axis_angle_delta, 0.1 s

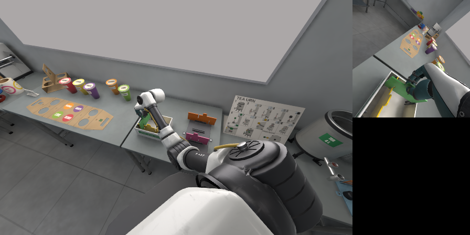R 586 -155 154, 8 0 -100, 79 61 6, 0, tips 14 40 124, 24 54 125, 7 54 126, -10 43 56, -22 42 51. Base. Head -35 50. Camera 55 -47 742, 52 -36 -77, -57 -82 0

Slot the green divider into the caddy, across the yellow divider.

position: -0.1 0.0 -1.5; rotation: 0.03 0.09 -1.00 0.1; thumb: 0.1 1.5 -0.5; index: -0.1 -0.7 -0.3; middle: -0.1 -0.9 -0.4; ring: 0.0 0.0 0.0; little: 0.1 0.0 0.0
